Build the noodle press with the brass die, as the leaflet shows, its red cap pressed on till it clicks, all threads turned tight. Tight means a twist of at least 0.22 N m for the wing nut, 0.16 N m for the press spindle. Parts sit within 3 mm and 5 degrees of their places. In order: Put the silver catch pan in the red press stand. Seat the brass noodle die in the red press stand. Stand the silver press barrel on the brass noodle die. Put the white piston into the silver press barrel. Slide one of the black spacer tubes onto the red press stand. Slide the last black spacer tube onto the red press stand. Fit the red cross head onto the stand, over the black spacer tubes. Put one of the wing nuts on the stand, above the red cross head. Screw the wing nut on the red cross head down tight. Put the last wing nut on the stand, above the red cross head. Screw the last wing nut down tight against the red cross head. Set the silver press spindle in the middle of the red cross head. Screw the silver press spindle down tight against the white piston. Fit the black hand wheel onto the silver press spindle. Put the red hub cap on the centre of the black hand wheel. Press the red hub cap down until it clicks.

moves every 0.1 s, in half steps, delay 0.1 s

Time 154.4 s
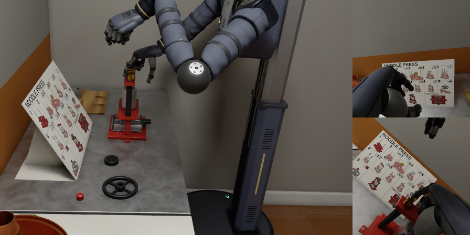C525 R475619590475597494406474479053t515502624i517596625m506544574r490541566l479539560e504608674 L457581565481591537589500546018t515476624i515430625m506457574r490460566l478461559e520583500

R525500508i498496501
R528500498i499494501
R528500489i499493501
R524502483i500492501
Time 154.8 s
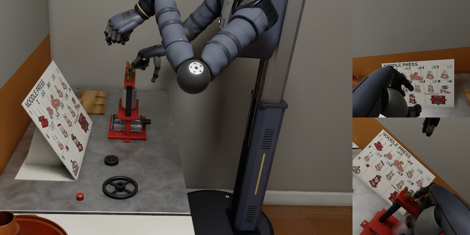C525 R480619592475597495406474479054t515502624i514597625m506544574r490541566l479539560e506610673 L457581565481591537589500546018t515476624i515430625m506457574r490460566l478461559e520583500

R516502477i501492501
R508500470i502493501
R497500470i503496501e491494473
R489500472
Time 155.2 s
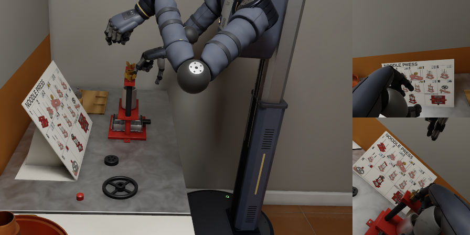C525 R482619588475597495406474479050t515502624i513590625m506544574r490541566l479539560e507611669 L457581566481591537589500546018t515476624i515430625m506457574r490460566l478461559e520583500

R481500480i503501500
R476500486i502503500
R473500496i502505500
R471498504i501507500
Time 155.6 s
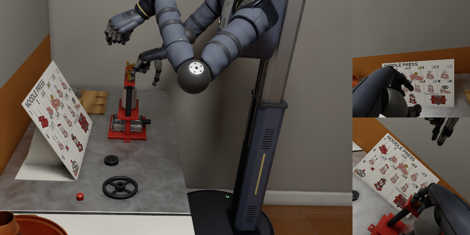C525 R479619584475597495406475479048t515502624i515585626m506544574r490541566l479539560e505609666 L457581565480591537589500546018t515476624i515430625m506457574r490460566l478461559e520583500

R473500514i500508499
R479500521i499508499
R489500528i499507499
R498500530i498506499
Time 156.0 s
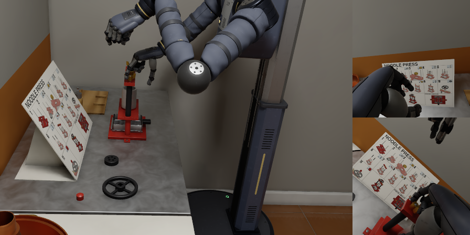C525 R475619586475597494406475478050t515502624i517590626m506544574r490541566l479539560e504608669 L457581565480591537589500546018t515476624i515430625m506457574r490460566l478461559e520583500

R508500529
R515500525i497501499
R521500517i497498500
R524500510i498496500e505502504
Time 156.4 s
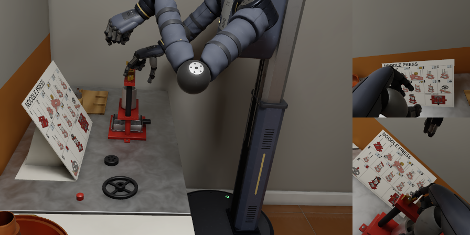C525 R475619591475597494406474479054t515502624i516598625m506544574r490541566l479539560e505609674 L457581565481591537589500546018t515476624i515430625m506457574r490460566l478461559e520583500

R527500500i499494501e503502495
R527500491i500493501e503504486
R524500483i500493501
R519500476i501492501
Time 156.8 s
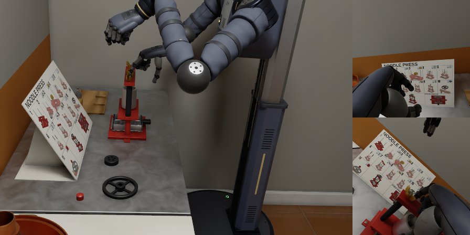C525 R480619592475597495406474479054t515502624i513597624m506544574r490541566l479539560e506610674 L457581565481591537589500546018t515476624i515430625m506457574r490460566l478461559e520583500

R508500470
R502500470i503496501
R499500479
R498500490i503500501
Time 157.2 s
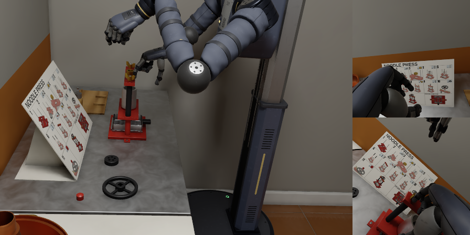C525 R482619587475597495405474480049t515502624i513588625m506544574r490541566l479539560e506610668 L457581566481591537589500546018t515476624i515430625m506457574r490460566l478461559e520583500

Ri503502501
Ri502503500
Ri502504500
Ri501505500
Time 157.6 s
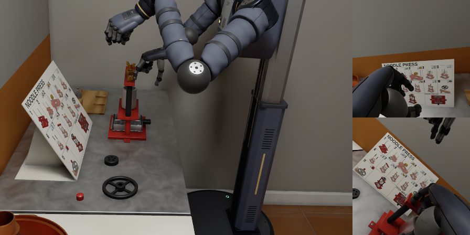C525 R482619586475597495406474479049t515502624i516587626m506544574r490541566l479539560e506610667 L457581566481591537589500546018t515476624i515430625m506457574r490460566l478461559e520583500

R497500496i501505499
R489500490i500505499
R480500486i500505499
R477500489i500505499
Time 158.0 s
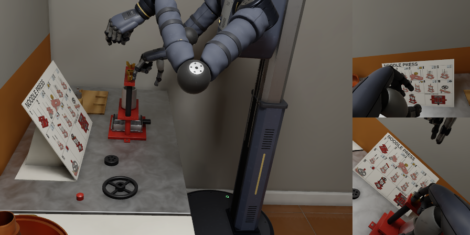C525 R481619584475597495406474479050t515502624i516590626m506544574r490541566l479539560e506610666 L457581565480591537589500546018t515476624i515430625m506457574r490460566l478461559e520583500

R473500496i500506499
R472500507
R475500515i499505499
R482500523
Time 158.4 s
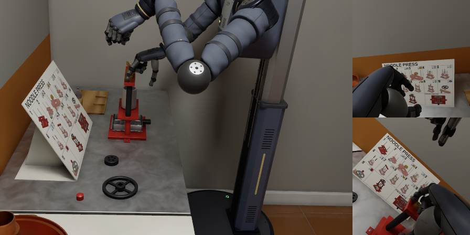C525 R476619584475597495406474479051t515502624i516592625m506544574r490541566l479539560e505609667 L457581565480591537589500546018t515476624i515430625m506457574r490460566l478461559e520583500

R490500526i498503500e496494527
R498500528e498494528
R506500525
R513502524i498499500
